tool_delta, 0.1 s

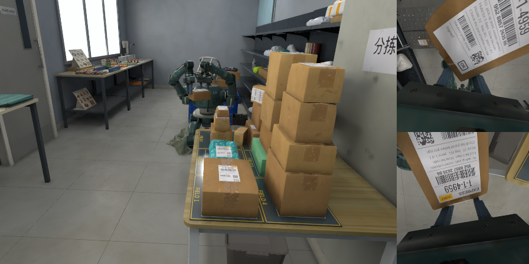R -59 387 1974, 4 98 -18, 43 -17 -88, 47. L 59 394 2082, 1 100 4, -95 0 30, 44. Base. Camera 1307, 1 34 94, 100 -3 0

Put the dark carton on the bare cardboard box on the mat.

R511498497500501496498 L505502500499501500494 B508466525
